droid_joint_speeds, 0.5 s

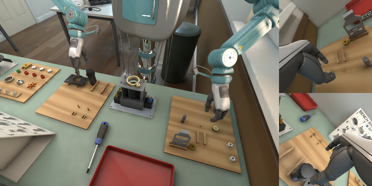R joints 63 44 -96 111 23 -56 70, 440 -139 144, 0 0 -100, 95 31 0, 57, tips 15 -2 124, 15 96 125, 6 44 74. L joints -2 69 -29 105 17 -55 85, 374 475 99, -1 -1 -100, -80 -60 1, 19, tips 15 -23 124, 15 -70 125, 6 -44 74. Torso joints 429. Base. Camera 785 376 567, -59 -33 -74, -49 87 1

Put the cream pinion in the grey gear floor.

[0.00, 0.00, 0.00, 0.00, 0.00, 0.00, 0.00, 0.40, 0.000, 0.000, 0.000, 0.000, 0.000, 0.000, 0.000, 0.000, 0.000, 0.03, -0.10, -0.05, -0.41, -0.02, 0.23, 0.06, 0.80, 0.000, 0.000, 0.000, 0.000, 0.000, 0.000, 0.000, 0.000, 0.000, 0.000, 0.000, 0.000, 0.000]
